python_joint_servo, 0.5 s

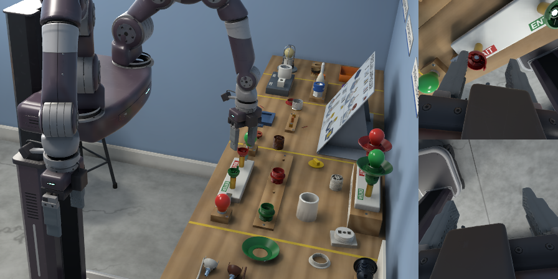R joints 69 12 32 99 0 36 -69, 189 -524 1067, 0 0 -100, 0 -100 0, 94. L joints 0 37 34 92 1 17 -44, 429 186 919, 0 0 -100, -68 -73 0, 56. Torso joints 822. Base. Camera 690 -1415 1792, -20 86 -47, 97 25 5
right.servo_j([1.205, 0.216, 0.560, 1.734, 0.000, 0.633, -1.205])
right.gripper.move(0.094)
left.servo_j([-0.004, 0.640, 0.595, 1.612, 0.012, 0.292, -0.761])
left.gripper.move(0.056)
torso.move(0.822)
base.move(0.000, 0.000, 0.000)

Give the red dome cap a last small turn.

left.servo_j([0.061, 0.741, 0.614, 1.544, -0.017, 0.241, -0.266])
